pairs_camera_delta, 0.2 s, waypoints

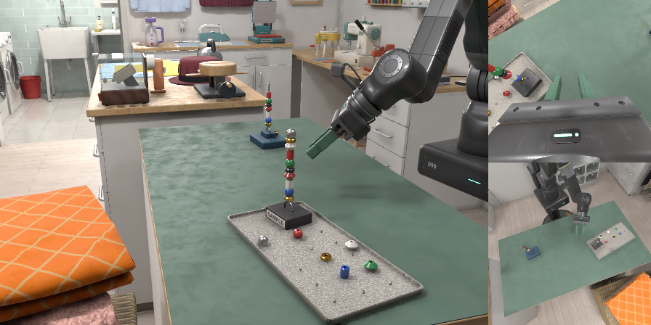R 148 -29 969, -65 63 42, 27 -33 90, 33. Base. Camera 407, 0 -94 -34

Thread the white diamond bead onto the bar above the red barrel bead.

position x=+8 y=+28 z=-49 rotation rx=-0.3 ry=-5.6 rz=-2.1 | base forward=+0 left=+0 turn_left=+0.0
